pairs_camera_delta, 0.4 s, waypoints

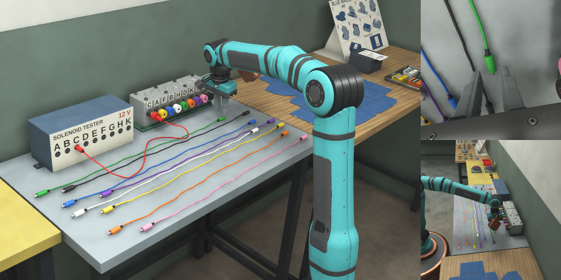R 41 -110 1876, 5 80 60, -72 -38 58, 23. Camera 865, 6 -87 -49

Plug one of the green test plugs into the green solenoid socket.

position x=-3 y=+29 z=+17 rotation rx=+0.0 ry=+0.5 rz=+0.1
